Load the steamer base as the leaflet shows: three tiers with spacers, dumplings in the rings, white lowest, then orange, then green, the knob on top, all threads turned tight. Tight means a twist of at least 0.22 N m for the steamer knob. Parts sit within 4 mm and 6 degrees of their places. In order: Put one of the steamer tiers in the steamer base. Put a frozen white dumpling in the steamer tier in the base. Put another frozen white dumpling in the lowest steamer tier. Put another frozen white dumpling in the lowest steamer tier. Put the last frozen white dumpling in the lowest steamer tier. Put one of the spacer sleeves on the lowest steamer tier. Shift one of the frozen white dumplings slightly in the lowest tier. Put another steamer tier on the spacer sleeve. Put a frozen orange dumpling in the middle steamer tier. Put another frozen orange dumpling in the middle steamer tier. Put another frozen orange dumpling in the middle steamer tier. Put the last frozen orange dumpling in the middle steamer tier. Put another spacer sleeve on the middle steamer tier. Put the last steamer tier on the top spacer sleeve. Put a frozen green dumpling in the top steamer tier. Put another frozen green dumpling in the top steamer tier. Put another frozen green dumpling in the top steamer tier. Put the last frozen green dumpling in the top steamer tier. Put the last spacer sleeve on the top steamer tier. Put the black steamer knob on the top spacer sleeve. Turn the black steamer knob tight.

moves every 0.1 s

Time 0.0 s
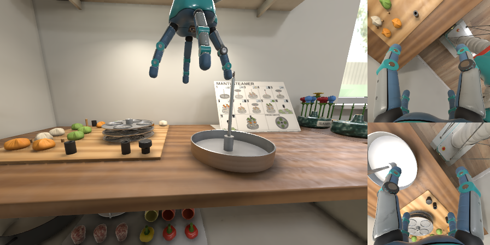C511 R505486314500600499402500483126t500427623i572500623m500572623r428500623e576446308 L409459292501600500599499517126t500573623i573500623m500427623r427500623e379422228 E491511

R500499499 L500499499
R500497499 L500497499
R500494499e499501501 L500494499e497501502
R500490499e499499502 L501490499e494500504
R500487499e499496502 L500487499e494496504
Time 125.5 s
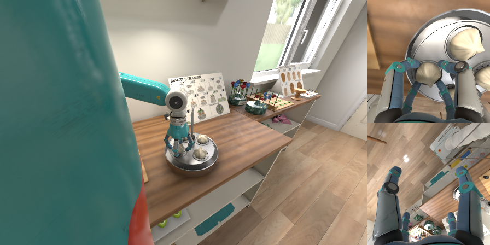C532 R583480256500600500449500586126t500427623i572500623m500572623r428500623e601459193 L496589346500600500517500599052t500532623i532500623m500467623r467500623e426515345 E560532

Lt500495500i495500500m500504500r505500500
Lt500495500i495500500m500504500r505500500
Lt500495500i497500500m500504500r505500500
Lt500498499i496500498m500503499r504500499
Li495500498
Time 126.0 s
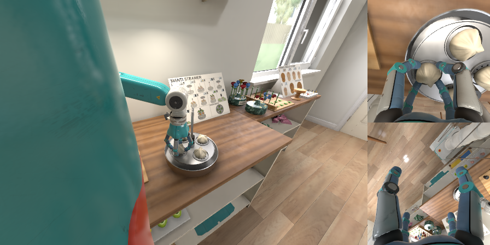C532 R583480256500600500449500586126t500427623i572500623m500572623r428500623e601459193 L496589346500600500517500599046t500529623i530500623m500469623r470500624e426515345 E560532

L499499500500502500500m500503499
L499499501500503500500i496500499
L499499502500504500500
L499499503500505500500
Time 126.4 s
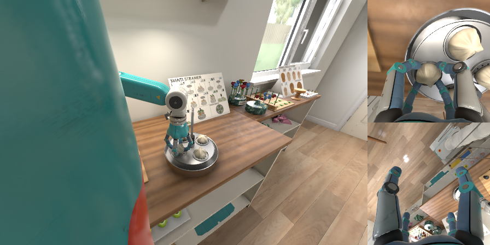C532 R583480256500600500449500586126t500427623i572500623m500572623r428500623e601459193 L496589346500600500522500598046t500529623i529500623m500469623r471500623e426514345 E560532

L498499503500505500500
L498499502500504500500
hold
L499498500500501500500
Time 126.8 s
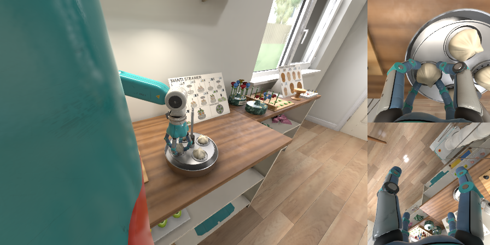C532 R583480256500600500449500586126t500427623i572500623m500572623r428500623e601459193 L495589347500600500527500596046t500529623i529500623m500469623r471500623e426513346 E560532

L500497499
L500496499
L501497497
L501498496
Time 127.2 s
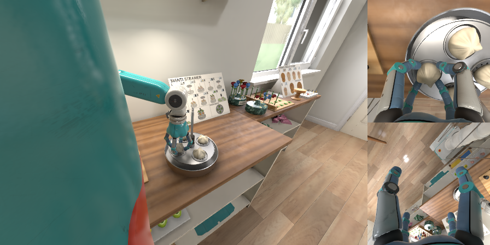C532 R583480256500600500449500586126t500427623i572500623m500572623r428500623e601459193 L495589346500600500527500596046t500529623i529500623m500470623r471500623e426513346 E560532

L501498496
L501499497
hold
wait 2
L500498499
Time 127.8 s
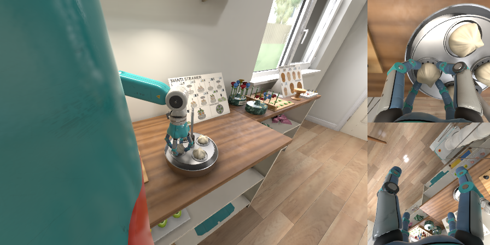C532 R583480256500600500449500586126t500427623i572500623m500572623r428500623e601459193 L496589345500600500527500596045t500529623i529500623m500470623r471500623e427514346 E560532

L500499498
hold
L499500499
Li498500500
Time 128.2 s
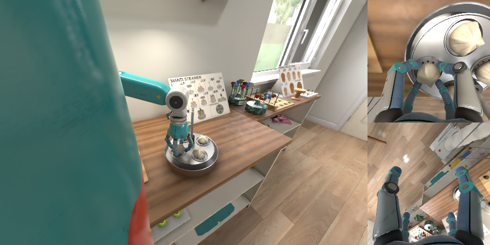C532 R583480256500600500449500586126t500427623i572500623m500572623r428500623e601459193 L496589345500600500527500596045t500529623i529500623m500470623r471500623e427514346 E560532

hold
Lr502500499
Li497500499
Lt500499500i498500500
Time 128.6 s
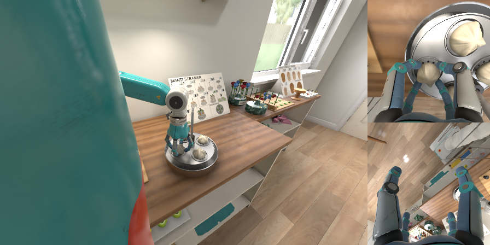C532 R583480256500600500449500586126t500427623i572500623m500572623r428500623e601459193 L496589345500600500527500596045t500529623i529500623m500470623r471500623e427514346 E560532

Li499500500m500501500r501500500
Lt500501500i501500500m500499500r499500500
Lt500502500i502500500m500497500r498500500
Lt500504500i504500500m500496500r496500500
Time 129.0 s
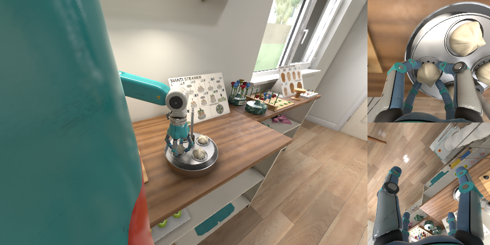C532 R583480256500600500449500586126t500427623i572500623m500572623r428500623e601459193 L496589345500600500527500596047t500530623i530500624m500469623r470500623e427514346 E560532

Lt500505500i505500500m500495500r495500500
Lt500506500i506500499m500496500r494500500
Lm500497500
Li503500500m500498500r497500500
